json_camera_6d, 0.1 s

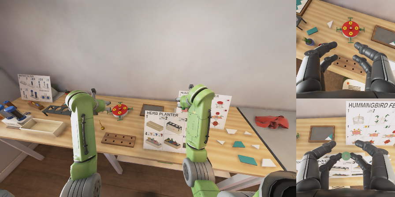R 231 36 633, 10 18 98, 99 9 -12, 44, tips 18 -30 147, 18 30 146, -18 17 149, -18 -16 148. L -286 59 623, -12 18 98, 98 -12 14, 39, tips 18 27 147, 18 -28 147, -18 -28 147, -18 27 146. Base. Camera 776, -1 -77 -64
{"right": {"position": [0.231, 0.036, 0.633], "rotation": [0.109, -0.980, 0.165, 0.989, 0.090, -0.121], "gripper": 0.044, "thumb": [0.018, -0.030, 0.147], "index": [0.018, 0.030, 0.146], "middle": [-0.018, 0.017, 0.149], "ring": [-0.018, -0.016, 0.148]}, "left": {"position": [-0.286, 0.059, 0.623], "rotation": [-0.144, -0.976, 0.162, 0.983, -0.122, 0.138], "gripper": 0.039, "thumb": [0.018, 0.027, 0.147], "index": [0.018, -0.028, 0.147], "middle": [-0.018, -0.028, 0.147], "ring": [-0.018, 0.027, 0.146]}, "base": [0.000, 0.000, 0.000]}

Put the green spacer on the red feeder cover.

{"right": {"position": [0.227, 0.034, 0.637], "rotation": [0.107, -0.980, 0.165, 0.988, 0.087, -0.125], "gripper": 0.043, "thumb": [0.018, -0.030, 0.147], "index": [0.018, 0.030, 0.146], "middle": [-0.018, 0.005, 0.145], "ring": [-0.018, -0.004, 0.144]}, "left": {"position": [-0.290, 0.058, 0.628], "rotation": [-0.146, -0.975, 0.166, 0.983, -0.124, 0.135], "gripper": 0.039, "thumb": [0.018, 0.027, 0.147], "index": [0.018, -0.028, 0.147], "middle": [-0.018, -0.028, 0.147], "ring": [-0.018, 0.028, 0.147]}, "base": [0.033, 0.038, 0.066]}
